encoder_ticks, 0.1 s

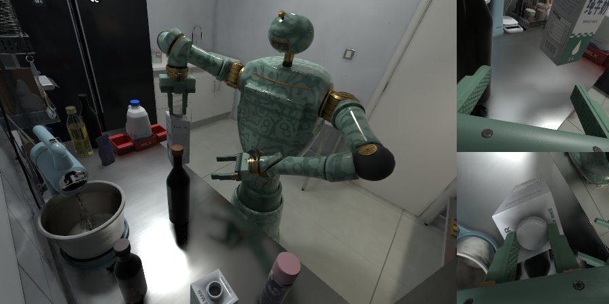R joints 125 42 -99 103 -108 117 141, 462 -196 345, 2 -1 -100, -86 51 -2, 35. L joints 96 34 -128 126 -26 -47 -49, 428 -20 173, 50 -83 -26, -86 -52 1, 96. Torso joints 326. Base. Camera 913 352 655, -69 -47 -56, -62 78 11
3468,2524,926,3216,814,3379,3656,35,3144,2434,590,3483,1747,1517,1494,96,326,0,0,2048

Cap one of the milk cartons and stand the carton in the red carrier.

3472,2522,926,3214,815,3383,3654,25,3144,2435,590,3484,1746,1517,1494,96,326,0,0,2048
